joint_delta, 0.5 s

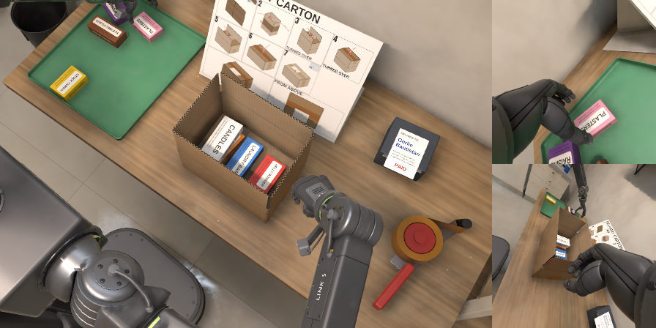R joints 58 90 -54 111 -62 67 132, 414 -346 273, 0 0 -100, 42 91 0, 12, tips 13 27 104, 18 52 105, 3 52 105, -10 52 102, -23 54 92. L joints 88 47 -123 68 86 -22 24, 641 346 80, 0 0 -100, -99 12 0, 68, tips 12 1 105, 17 -80 105, 3 -79 105, -10 -80 102, -23 -81 90. Torso joints 771. Base. Camera 137 -428 1182, 28 23 -93, 63 -78 0

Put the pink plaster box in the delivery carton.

R500501500501501499500500t500500500i500500500l500500500 L409454517419499554498484t500490500i500510500m500510500r500511500l500510502 B500500500
